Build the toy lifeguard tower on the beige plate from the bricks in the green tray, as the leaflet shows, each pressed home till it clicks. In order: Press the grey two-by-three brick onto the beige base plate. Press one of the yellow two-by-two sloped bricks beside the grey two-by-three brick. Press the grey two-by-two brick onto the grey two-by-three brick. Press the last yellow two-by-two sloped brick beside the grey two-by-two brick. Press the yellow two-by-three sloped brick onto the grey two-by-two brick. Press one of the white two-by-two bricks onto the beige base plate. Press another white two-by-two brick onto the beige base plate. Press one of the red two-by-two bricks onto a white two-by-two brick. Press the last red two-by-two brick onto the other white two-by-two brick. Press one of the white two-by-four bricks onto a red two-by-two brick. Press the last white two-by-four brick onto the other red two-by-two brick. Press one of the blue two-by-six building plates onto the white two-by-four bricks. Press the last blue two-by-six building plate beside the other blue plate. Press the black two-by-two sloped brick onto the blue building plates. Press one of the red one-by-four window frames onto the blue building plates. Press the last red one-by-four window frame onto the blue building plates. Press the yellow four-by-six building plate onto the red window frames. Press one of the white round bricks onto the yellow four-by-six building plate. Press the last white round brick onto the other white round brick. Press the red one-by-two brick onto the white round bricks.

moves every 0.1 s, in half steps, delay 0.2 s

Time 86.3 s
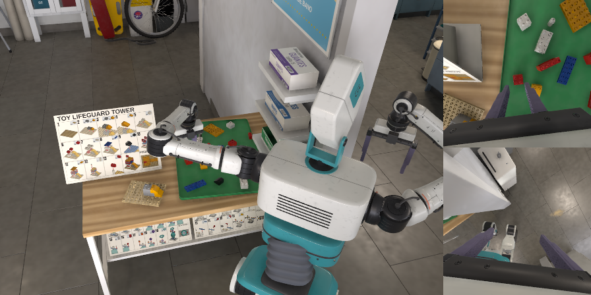C539 R652733522500600500589500454128e704700480 L475792599498600504594501534042e453713527

L531510495497512498500
L511502498
L503500500
hold
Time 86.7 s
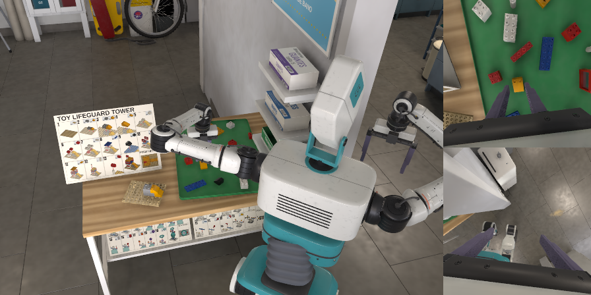C539 R652733522500600500589500454128e704700480 L487796597500600500598500518042e454714531

hold
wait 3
L498518499
L498536499
L500536500
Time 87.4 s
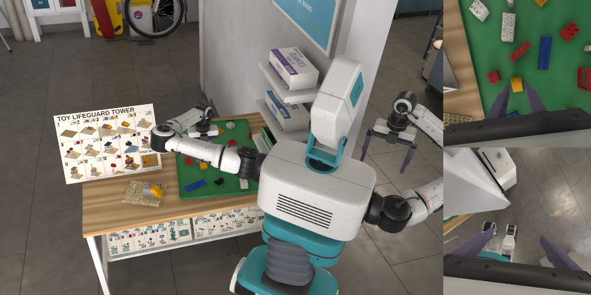C539 R652733522500600500589500454128e704700480 L487796598500600500598500518042e454714532

L500524500
L500512500
hold
hold
